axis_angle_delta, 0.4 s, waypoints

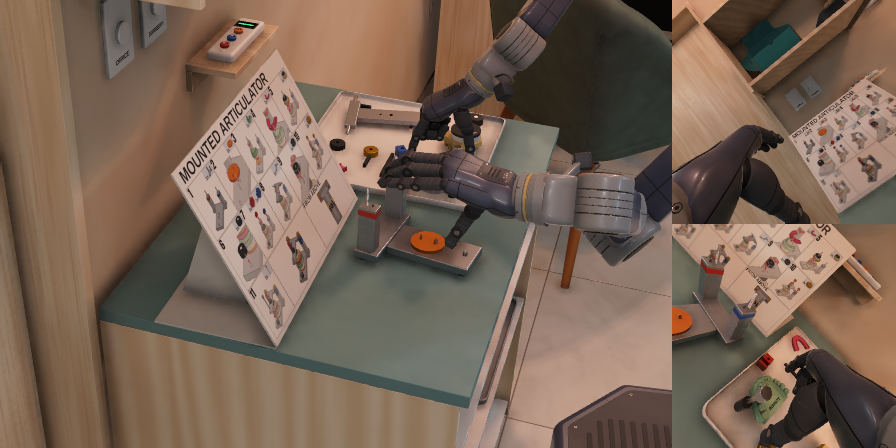R 527 -118 69, 0 0 -100, 100 9 0, 60, tips 15 -4 125, 15 98 126, 6 43 74, -10 40 66, -22 39 59. L 532 386 278, 65 -18 -74, -71 19 -68, 96, tips 15 12 123, 21 -106 124, 4 -106 125, -13 -107 122, -28 -104 102. Base. Camera 493 1594 1054, 10 -82 -56, -99 -14 3

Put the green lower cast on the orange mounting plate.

right position: 0.1 0.0 -3.8; thumb: 0.0 0.0 -0.1; index: 0.0 0.0 0.0; middle: 0.0 0.0 0.0; ring: 0.0 0.0 0.0; little: 0.0 0.0 0.1
left position: 0.0 0.0 0.0
